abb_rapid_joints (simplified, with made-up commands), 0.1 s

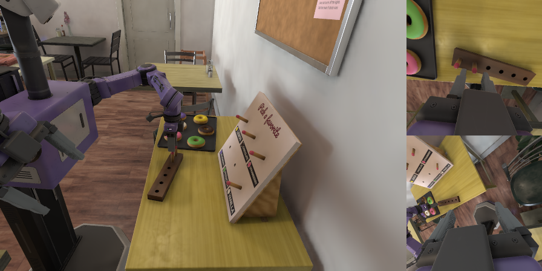R joints 152 94 83 112 0 -149 111, 340 -394 372, 36 32 -88, -20 -89 -40, 94. L joints 102 47 84 113 -47 -108 99, 450 145 107, 0 1 -100, -2 -100 -1, 37. Torso joints 622. Camera 594 -702 658, -2 87 -50, 100 5 5
T_ROB_R: MoveAbsJ [152.4,93.5,82.8,111.9,0.5,-148.8,110.8], v10, fine, tool0;
T_ROB_R: g_MoveTo 94.0;
T_ROB_L: MoveAbsJ [101.5,46.8,83.7,113.2,-47.5,-108.2,99.1], v10, fine, tool0;
T_ROB_L: g_MoveTo 37.1;
Set_torso [622.1];

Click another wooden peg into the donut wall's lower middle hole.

T_ROB_L: MoveAbsJ [100.1,46.8,83.2,113.4,-49.7,-106.7,98.5], v60, fine, tool0;
T_ROB_L: g_MoveTo 31.2;
